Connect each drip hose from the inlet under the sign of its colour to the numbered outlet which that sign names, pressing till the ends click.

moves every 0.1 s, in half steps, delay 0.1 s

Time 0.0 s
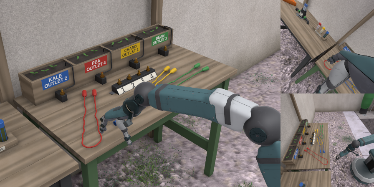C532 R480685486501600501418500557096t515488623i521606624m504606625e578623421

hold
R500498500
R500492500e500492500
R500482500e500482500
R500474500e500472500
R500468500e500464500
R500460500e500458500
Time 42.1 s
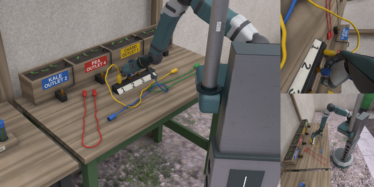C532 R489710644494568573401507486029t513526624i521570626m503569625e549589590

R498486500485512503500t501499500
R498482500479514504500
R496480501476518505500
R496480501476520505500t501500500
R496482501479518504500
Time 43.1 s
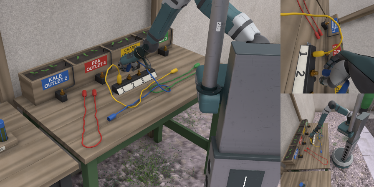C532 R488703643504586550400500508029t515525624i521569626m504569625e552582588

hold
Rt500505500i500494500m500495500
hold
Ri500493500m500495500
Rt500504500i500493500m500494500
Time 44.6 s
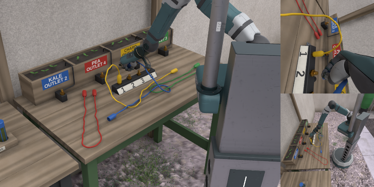C532 R488703643504586550400500509000t516539622i518545621m503562626e553582588

Rm501485493
Rt503526488i501489495
Rt501520492i498493497m501487495
R500498498t501516494i498495498m501488496
Ri501493498
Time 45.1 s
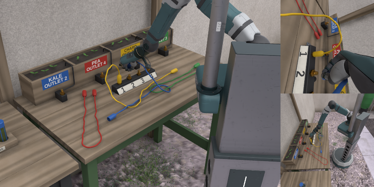C532 R488703643504586550400500509001t516538623i519547622m504562626e553582588

Ri501493497
R500502500t502518493m501488495
R502510498i499493497
R502518498
R505522497
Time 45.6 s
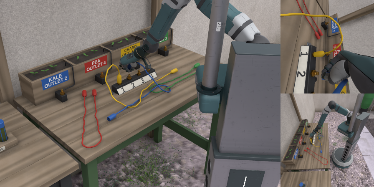C532 R488704643504586550400500509001t516537623i521546623m504561627e552582588

R505522497
R503520497
R503520497t502521492i499492496m500487495
Rt503525489i499489494m501486494
R504512499t504528487i498486492m501484493
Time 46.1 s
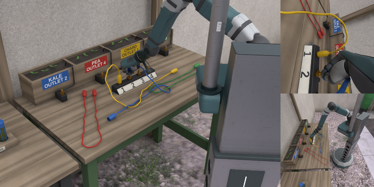C532 R489709642504586550400500508000t514539623i521547623m504557625e551585589

R499492504t506530485i498483491m501491496
R496480507t507533482i499479488m500492496
R497480503t502500502i500501501m499500503
Rt502500502i500500501
Ri500501501m500502502
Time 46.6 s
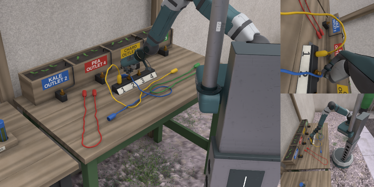C532 R488706643504586550400500509000t513541624i521548624m504550624e551584589

Rt504518493i499490495m501496497
Rt503511497i499495498m501497499
Rt502505499i499500500m500499500
Rt502502500i500503501
Rt502502499
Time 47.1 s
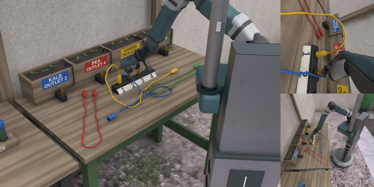C532 R488706643504586550400500509000t513542624i521549625m504550625e552584589

hold
hold
Rt501504499i500498499
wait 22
R500476500500496492500
R500450500499492485500t502502499i500500499m500500499
R500422500499490485500t501490500i500511501m500512500
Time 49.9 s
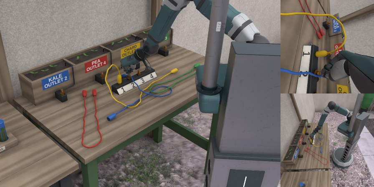C532 R488705643506587550400502507000t513542624i522550625m504550625e552583588

R502404500501492488500t501482500i501516500m500521502
R503392505499492487500t501483500i499518500m500516500
R506390511498492483500m500510500
R508408518497488477500
R510428521495486474500
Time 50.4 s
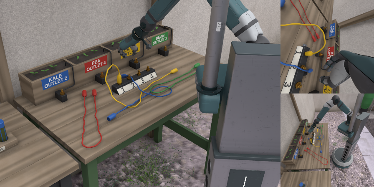C532 R489679644513586550401515499028t515525624i522568625m504568625e561568581

R506452518496488479500
R504470511497490485500
R503486505
R503494503
R502498502500500500500
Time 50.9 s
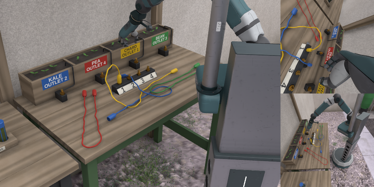C532 R491667647522584550406531489031t515524624i521570625m504570625e564566580

hold
B501500501
B507500511
B517500528
R500502500 B528501546
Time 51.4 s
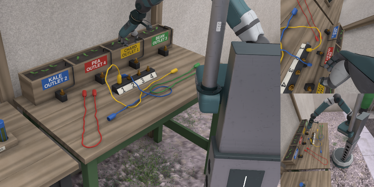C532 R490667647521584550406531488031t515524624i521570625m504570625e563566581

B534502555
R498502500 B534502555
B528501543
R500498498 B517500525
R502498500
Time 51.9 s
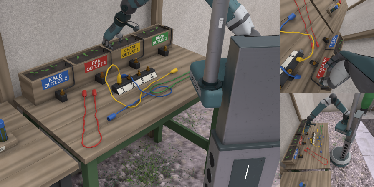C532 R470667640512584553409531471031t515524624i521570625m504570625e554566588

hold
R502498498
hold
hold
hold
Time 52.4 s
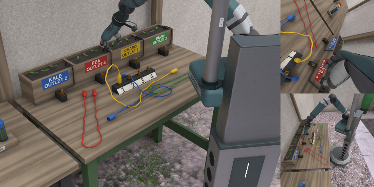C532 R469667639511584553410531470031t515524624i521570625m504570625e554566588

hold
hold
R500500500
hold
R497506505501498496500
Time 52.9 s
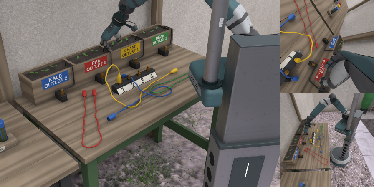C532 R469667640511584553410531470031t515524624i521570625m504570625e554566588

R486522519500494490500
R474542533498488481500
R468562544498480473500
R473578547495472466500
R488588545492468461500
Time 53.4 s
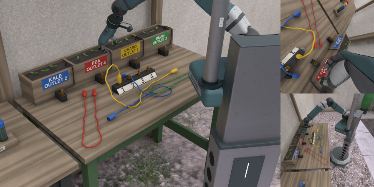C532 R464675646518583553418542462031t515524624i521570625m504570625e545577594

R506592538490466461500
R520592529488464463500
R531584517486466468500
R540568505487472475500
R540548496488480481500
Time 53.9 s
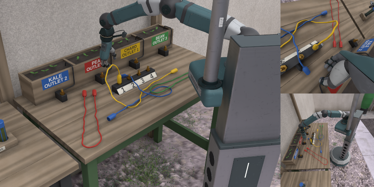C532 R467700654529580553453560435031t515524624i521570625m504570625e534610604

R532532495492488488500
R519520496495492493500
hold
hold
R500498500
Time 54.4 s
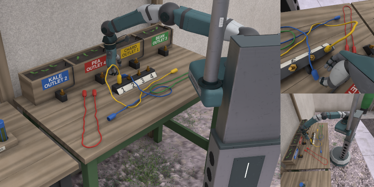C532 R474708653532580551468560427031t515524624i521570625m504570625e533616606

hold
R502504502500504500500
R505510503498510498500
R509520506499516496500
R514528509499522496500
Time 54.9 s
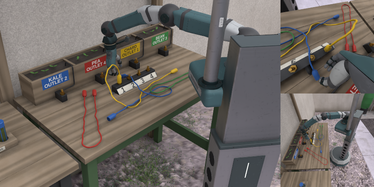C532 R475709654535580549465560428031t515524624i521570625m504570625e533618606

R516534512499524496500
R519538514499522496500
R519536516498518498500
R515530514500510498500
R512522509500504500500
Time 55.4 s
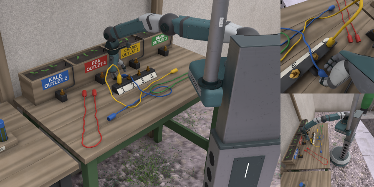C532 R480718657547579540454561435031t515524624i521570625m504570625e535629609

R509514506
R505508505
hold
hold
Rt500504500i500496500m500496500
Rm500495500
